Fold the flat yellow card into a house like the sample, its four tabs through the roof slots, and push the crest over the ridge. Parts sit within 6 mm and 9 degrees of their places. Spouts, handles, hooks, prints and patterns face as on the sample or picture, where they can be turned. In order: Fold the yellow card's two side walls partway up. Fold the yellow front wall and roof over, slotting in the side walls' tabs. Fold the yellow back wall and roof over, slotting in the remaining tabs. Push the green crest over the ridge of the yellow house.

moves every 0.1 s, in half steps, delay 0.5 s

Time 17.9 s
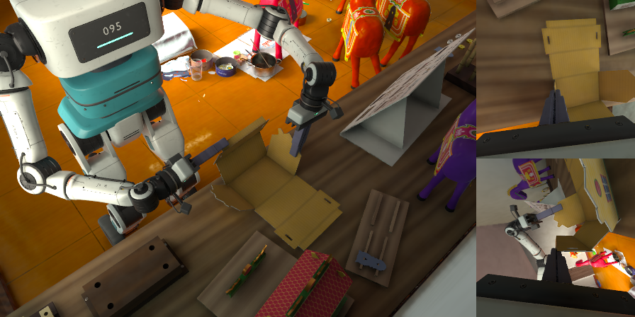C551 R495705430574500567467587536001e375708404 L546724432487598488428482433002e533666513

R484516519492498493540 L497500497503500497500
R493508508497498497540 L499500497501500498500
R497502503500498500540
R499500502500498500538
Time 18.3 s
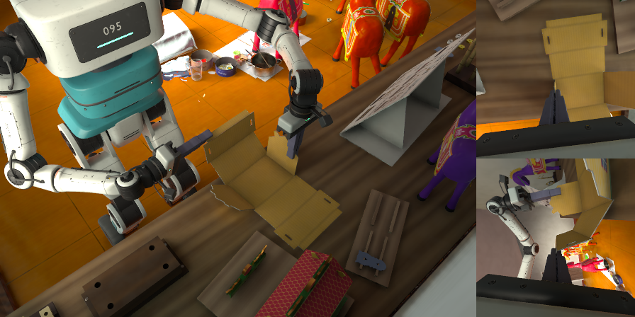C551 R484710442574500567479595523001e362712412 L544724430498600498427497432002e533665506

R500500500
hold
hold
hold
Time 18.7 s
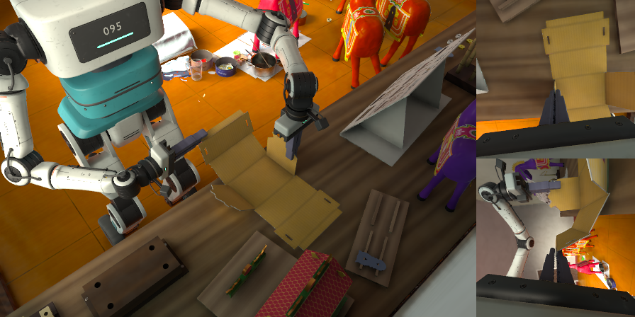C551 R481714445574500567483597518017e357714416 L544724430501600500426501432002e532665503

hold
hold
R495500491496502499500
R486498481493502497500
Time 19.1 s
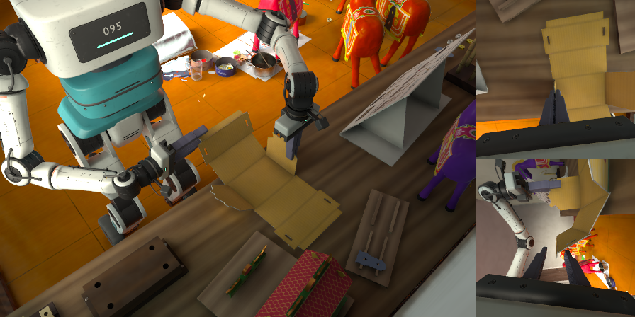C551 R481714445574500568483597518044e358714416 L544724430500600500426500432002e532665503

R472496463487502495500
R462496448480504492540
R464506449465506486540
R472518457450508480540e462490498
R486526471441510475540
R495530485436512472540
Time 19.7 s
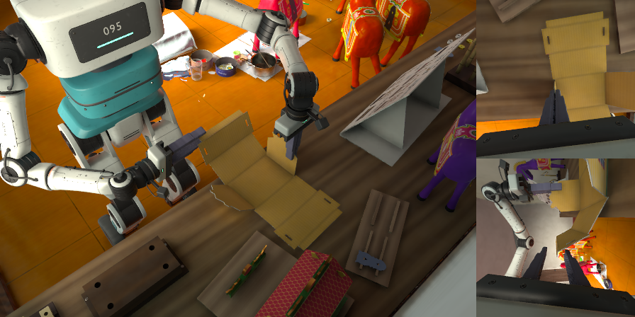C551 R478713442574502567485598514044e356713415 L544724430500600500426500432002e532665503

R499532491433512473540
R499532491435512474540
R499532491435512474522
R502530490435512474500
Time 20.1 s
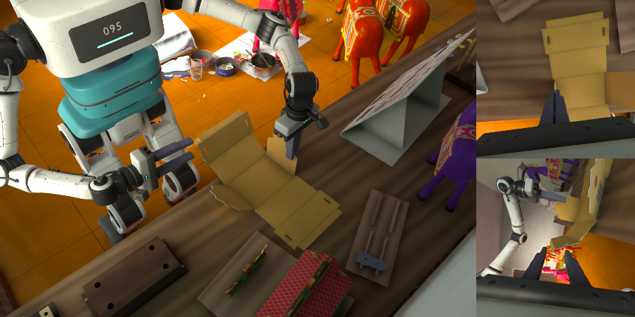C551 R471716431579513560497599483057e347710412 L544724430500600500426500432002e532665503

R511530494435516479500
R523530501439522485500e497518568
R542522508459524495500e530536609
R554518511481528505500e560538636
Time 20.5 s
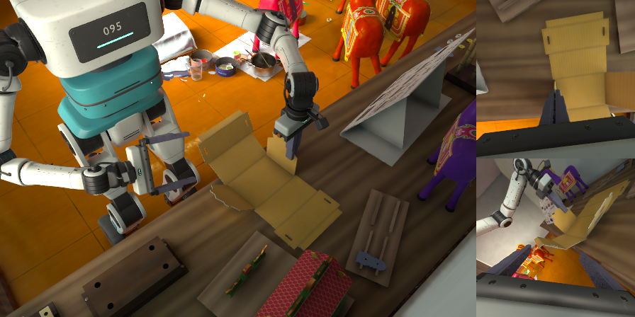C551 R471723429587522543512577437128e340710417 L544724430500600500426500432002e532665503

R551514490492526510500e566526606
R541506461494518509500
R537498444498510506500
R539490445499504502500e553510485
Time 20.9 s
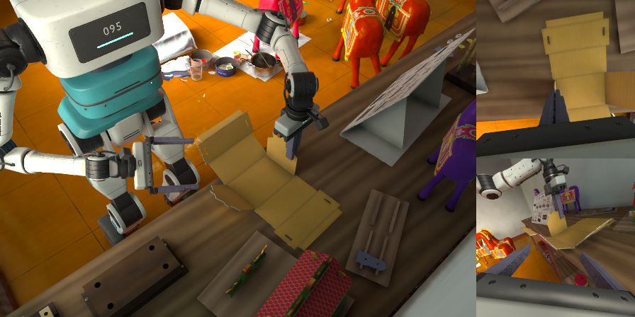C551 R475729429595525520509538408128e336712427 L544724430500600500426500432002e532665503

R538486459500500500478e546506475
R533482483501494498500e535504466
R529480503504488495460
R525480519507482494460
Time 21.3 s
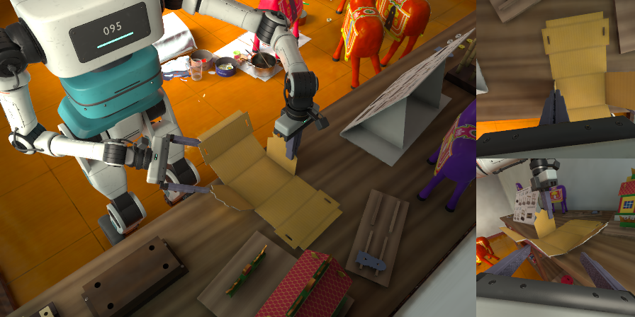C551 R485731424595530502492531405128e349718448 L544724430500600500427500432002e532665503

R520480521507482494460
R515484512504486495460
R513490505503490497490
R510496496503494499490
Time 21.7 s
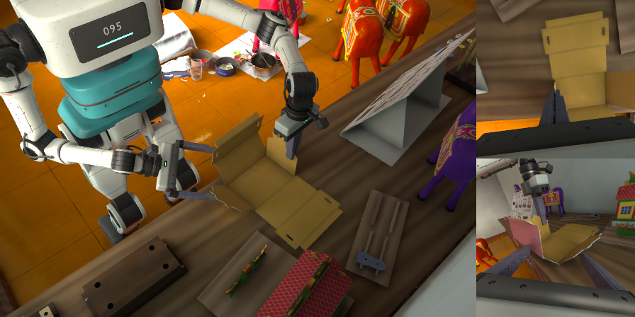C551 R493727417595530505495532405128e359719442 L544724430500600500427500432002e532665503

R509496493501496498490
R507498494501498498484
hold
hold
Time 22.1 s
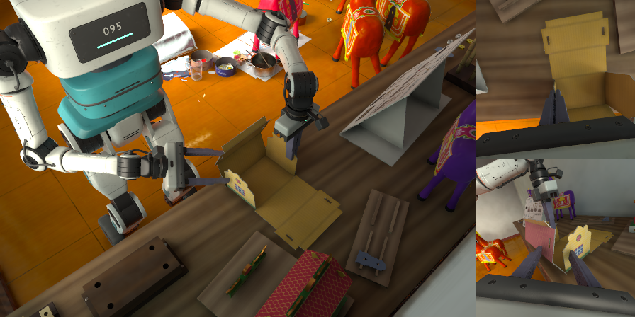C551 R497724421595525518508536407070e362719432 L544724430500600500427500432002e532665503

L500502500
hold
hold
R502504494
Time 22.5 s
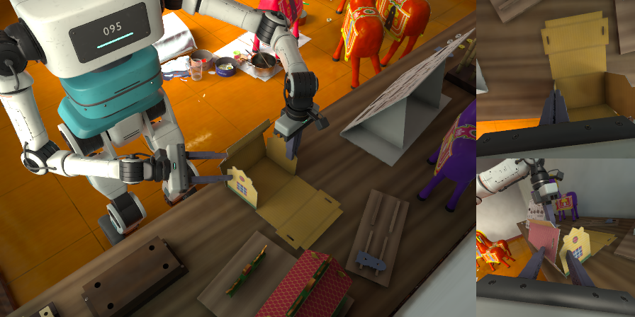C551 R499722420595523521511537408054e364718429 L544724429500600500427500432002e532665503

R504504491501500503500
R508504486502500505500
R509504482505500509500
R509506482510500513500
R507508488515500517500
R505508493518500520500
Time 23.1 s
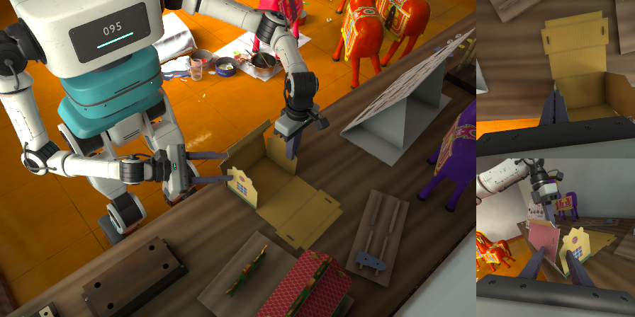C551 R499722420595523521512538408054e365718428 L544724429500600500427500432002e532665503

R504508495520500521500
R503508499518496514500
R502506501516494509500
R504506500515492506500
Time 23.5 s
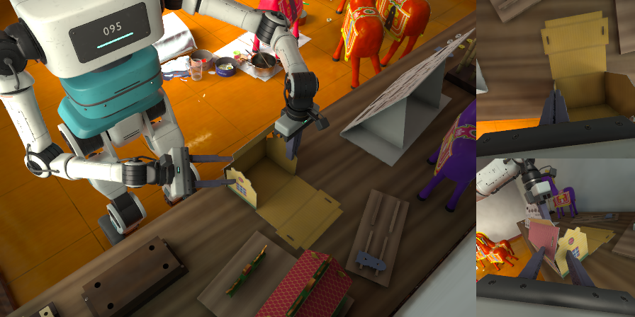C551 R501723416593528524509544411054e368717425 L544724429500600500427500432002e532665503

R504504500515494506500
R506498496514500514500
R507486494511506522500
R510478487504510517500
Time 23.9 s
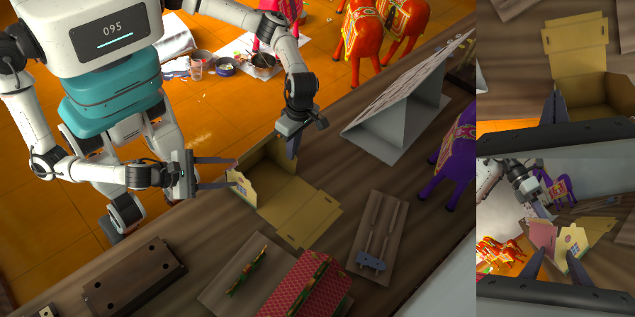C551 R502724416588535531505558418055e373716422 L544724430500600501427501432002e532665503

R513478484496508509500
R516478483493506506500
R515480484493506506500
R508494490
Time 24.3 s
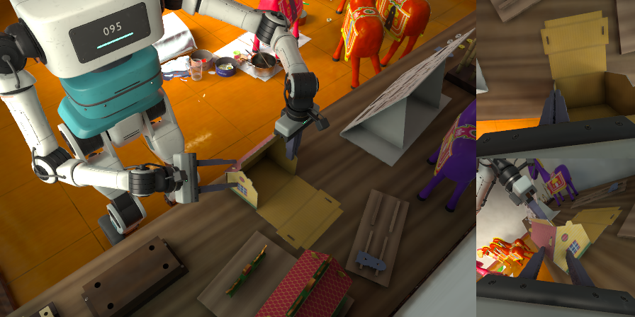C551 R503724415584539537502567425054e377714418 L544724430500600501427501432002e532665503

R504510495
R501520498
R498524499
R497522501
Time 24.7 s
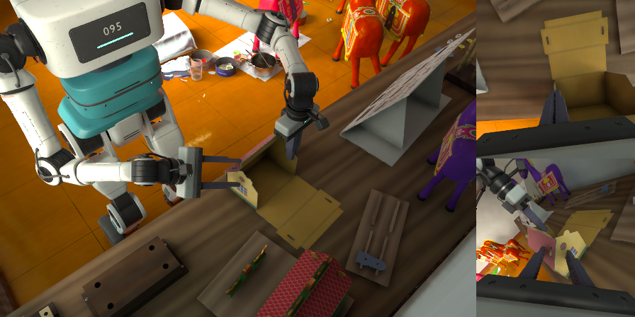C551 R505719412583546531492565424054e381712415 L544724430500600501427501432002e532665503

R497520501
R497520501
hold
R497520501498500506500
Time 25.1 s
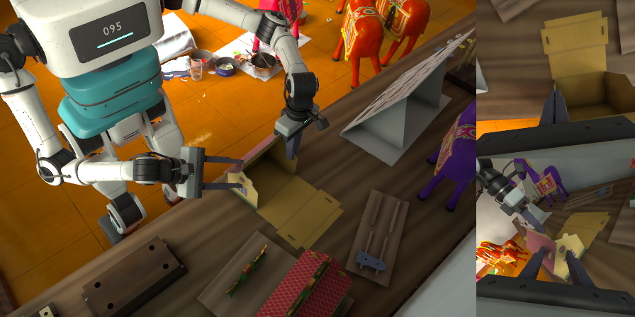C551 R506719411584546530491564424054e382711414 L544724430500600501427501432002e532665503

hold
hold
R497516501
R497512501 L500500500500502500520
